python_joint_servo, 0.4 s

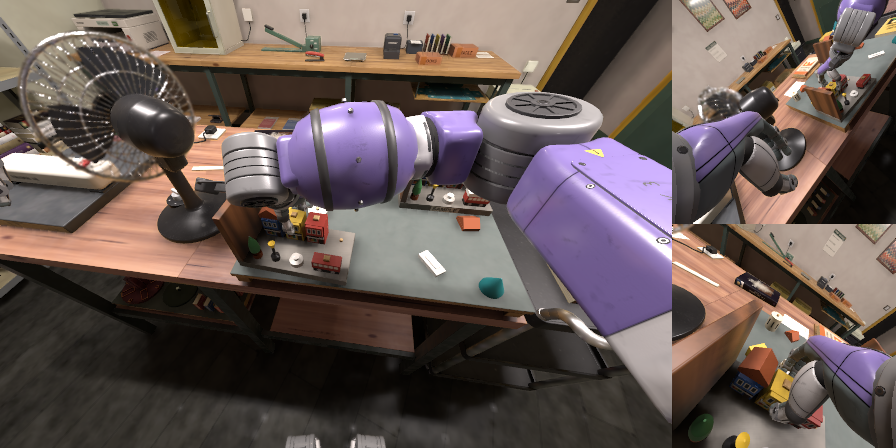R joints 109 6 -95 103 52 -97 108, 463 87 116, 1 1 -100, 98 -21 1, 39, tips 14 18 124, 24 73 125, 6 73 125, -10 43 55. L joints 117 106 -70 112 112 -81 -20, 331 431 282, 0 0 -100, -87 49 0, 29, tips 15 -24 124, 24 -68 125, 6 -70 125, -10 -40 66. Torso joints 477. Base. Head 0 49. Camera 142 0 464, 66 0 -75, 0 -100 0
right.servo_j([1.900, 0.105, -1.664, 1.792, 0.908, -1.686, 1.893])
right.gripper.move(0.039)
right.move_thumb(0.014, 0.018, 0.124)
right.move_index(0.024, 0.073, 0.125)
right.move_middle(0.006, 0.073, 0.125)
right.move_ring(-0.010, 0.043, 0.055)
left.servo_j([2.046, 1.852, -1.219, 1.957, 1.949, -1.410, -0.342])
left.gripper.move(0.029)
left.move_thumb(0.015, -0.024, 0.124)
left.move_index(0.024, -0.068, 0.125)
left.move_middle(0.006, -0.070, 0.125)
left.move_ring(-0.010, -0.040, 0.066)
torso.move(0.477)
base.move(0.000, 0.000, 0.000)
head.move(-0.001, 0.849)

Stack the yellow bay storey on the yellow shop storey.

right.servo_j([1.903, 0.103, -1.661, 1.791, 0.911, -1.691, 1.891])
right.gripper.move(0.054)
right.move_thumb(0.014, 0.011, 0.124)
right.move_index(0.024, 0.079, 0.125)
right.move_middle(0.006, 0.081, 0.125)
right.move_ring(-0.010, 0.042, 0.060)
left.move_index(0.024, -0.069, 0.125)
